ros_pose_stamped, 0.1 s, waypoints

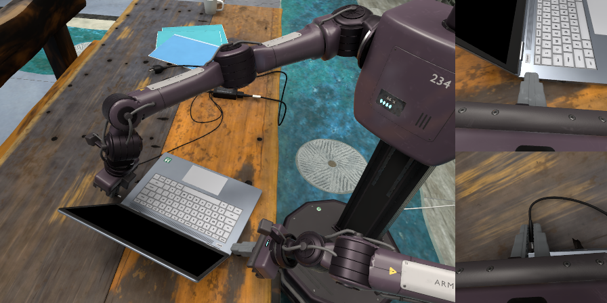R 698 -400 27, 23 -27 -93, -89 -45 -9, 7. L 532 -72 20, 35 -68 -64, -89 -45 0, 0. Camera 772 177 728, -43 -53 -73, -79 61 2
right_pose: {position: {x: 0.6983, y: -0.3998, z: 0.0268}, orientation: {x: 0.833, y: -0.523, z: 0.174, w: 0.054}}
right_gripper: {position: 0.0074}
left_pose: {position: {x: 0.5315, y: -0.0722, z: 0.0201}, orientation: {x: 0.772, y: -0.475, z: 0.361, w: 0.221}}
left_gripper: {position: 0.0000}

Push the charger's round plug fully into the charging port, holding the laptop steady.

right_pose: {position: {x: 0.6982, y: -0.3999, z: 0.0160}, orientation: {x: 0.833, y: -0.521, z: 0.180, w: 0.049}}
right_gripper: {position: 0.0004}
left_pose: {position: {x: 0.5319, y: -0.0738, z: 0.0196}, orientation: {x: 0.769, y: -0.474, z: 0.366, w: 0.225}}
left_gripper: {position: 0.0003}
